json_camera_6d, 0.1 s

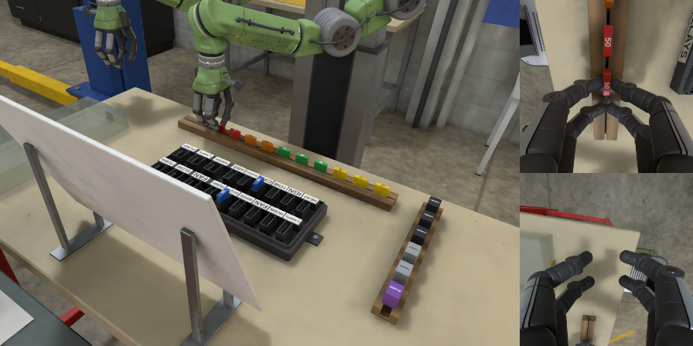R -398 -321 1107, -3 80 59, 39 -54 75, 32, tips 18 -24 146, 18 24 146, -18 24 146, -18 -24 146. L -116 -130 989, -4 80 59, -55 48 -68, 7, tips 18 12 146, 18 -11 147, -18 -8 147, -18 8 147. Base. Camera 530, 4 -80 -59
{"right": {"position": [-0.398, -0.321, 1.107], "rotation": [-0.919, -0.258, 0.297, 0.392, -0.535, 0.748], "gripper": 0.032, "thumb": [0.018, -0.024, 0.146], "index": [0.018, 0.024, 0.146], "middle": [-0.018, 0.024, 0.146], "ring": [-0.018, -0.024, 0.146]}, "left": {"position": [-0.116, -0.130, 0.989], "rotation": [0.834, 0.353, -0.425, -0.551, 0.480, -0.683], "gripper": 0.007, "thumb": [0.018, 0.012, 0.146], "index": [0.018, -0.011, 0.147], "middle": [-0.018, -0.008, 0.147], "ring": [-0.018, 0.008, 0.147]}, "base": [0.000, 0.000, 0.000]}

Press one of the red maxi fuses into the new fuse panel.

{"right": {"position": [-0.398, -0.321, 1.107], "rotation": [-0.919, -0.258, 0.297, 0.392, -0.536, 0.748], "gripper": 0.033, "thumb": [0.018, -0.024, 0.146], "index": [0.018, 0.025, 0.146], "middle": [-0.018, 0.025, 0.146], "ring": [-0.018, -0.025, 0.146]}, "left": {"position": [-0.116, -0.129, 0.989], "rotation": [0.834, 0.353, -0.425, -0.551, 0.480, -0.683], "gripper": 0.000, "thumb": [0.018, -0.004, 0.138], "index": [0.018, 0.013, 0.134], "middle": [-0.018, 0.014, 0.134], "ring": [-0.018, -0.014, 0.134]}, "base": [0.000, 0.000, 0.000]}
